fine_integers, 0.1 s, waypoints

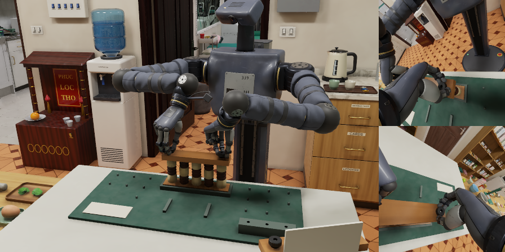R 532 -95 149, 0 0 -100, 96 -28 0, 18, tips 12 30 123, 24 64 125, 6 63 125, -10 42 56, -22 42 51. L 498 72 149, 0 0 -100, 68 73 1, 16, tips 23 -31 123, 23 -61 124, 7 -63 124, -10 -42 56, -22 -41 51. Base. Camera 1493 432 630, -85 -40 -35, -43 91 -2
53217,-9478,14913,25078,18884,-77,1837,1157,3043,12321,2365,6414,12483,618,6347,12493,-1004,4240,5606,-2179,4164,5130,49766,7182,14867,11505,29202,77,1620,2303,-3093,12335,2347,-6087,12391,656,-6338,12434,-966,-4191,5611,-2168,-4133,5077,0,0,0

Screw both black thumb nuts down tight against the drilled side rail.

53162,-9478,14699,17568,26120,-66,2423,940,2660,12359,2375,6688,12502,692,6742,12506,-956,4132,5676,-2136,4163,5122,49910,6981,14680,1463,31341,70,2142,2286,-2812,12369,2354,-6531,12477,532,-6696,12451,-983,-4137,5666,-2134,-4135,5069,11,1,-4
